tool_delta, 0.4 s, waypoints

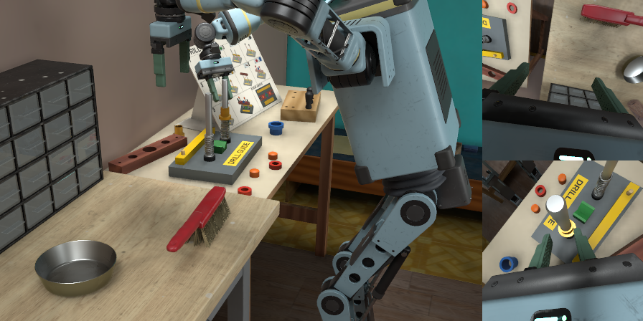R -57 607 1897, 29 81 -50, -87 0 -50, 38. L -151 382 1359, 0 100 0, -35 0 -94, 110. Base. Camera 786, 0 40 92, 100 0 0

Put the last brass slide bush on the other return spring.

R480497482533494451500 L500500500 B500500500
